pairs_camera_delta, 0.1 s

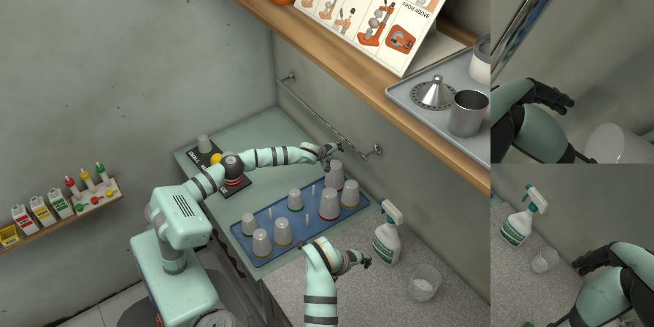R 263 277 1136, 11 68 72, 87 -42 26, 81, tips 13 -10 103, 18 89 104, 3 90 105. L 357 -22 1779, 33 47 82, -63 76 -18, 78, tips 12 6 104, 18 -85 106, 3 -84 105. Base. Camera 1478, -12 -68 -72

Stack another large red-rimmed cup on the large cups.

R: position x=+0 y=+0 z=+0 | L: position x=+1 y=+2 z=+2 grip=-2 thumb thumb_x=+0 thumb_y=-3 thumb_z=+0 index index_x=+0 index_y=+2 index_z=+0 middle middle_x=+0 middle_y=+2 middle_z=+0 | base forward=+0 left=+0 turn_left=+0.0
